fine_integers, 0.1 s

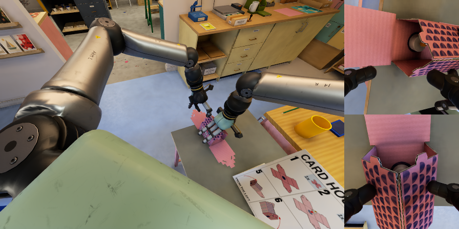R 476 -40 95, 0 0 -100, -80 60 0, 59, tips 0 -39 136, 23 103 129, 0 37 137, -23 100 132. L 533 66 110, -14 -45 -88, -50 -74 46, 58, tips 0 39 136, 23 -99 132, 0 -37 137, -23 -102 129. Base. Camera 118 35 653, 49 27 -83, 48 -88 0
47593,-4008,9490,13987,-28069,43,5857,0,-3903,13606,2303,10264,12911,0,3724,13724,-2303,9977,13171,53298,6586,11016,25450,-7364,-103,5784,0,3881,13614,2303,-9937,13207,0,-3673,13720,-2303,-10245,12936,0,0,0

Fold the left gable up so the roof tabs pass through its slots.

47630,-4003,9412,13982,-28064,36,5738,0,-3803,13506,2303,10302,12837,0,3691,13737,-2303,10368,12781,55133,9084,10494,26432,-5445,-109,5798,0,3881,13514,2303,-10282,12867,0,-3688,13768,-2303,-10239,12942,-9,1,3
